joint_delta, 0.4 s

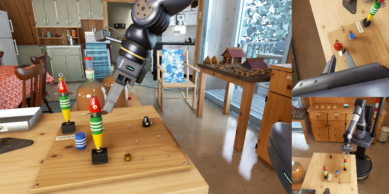R joints -3 32 97 22 28 140, 564 65 163, 42 20 -89, 43 -90 0, 32. Torso joints 507. Camera 355 448 320, 27 -91 -31, -96 -29 0

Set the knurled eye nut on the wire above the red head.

R558553589808449041499
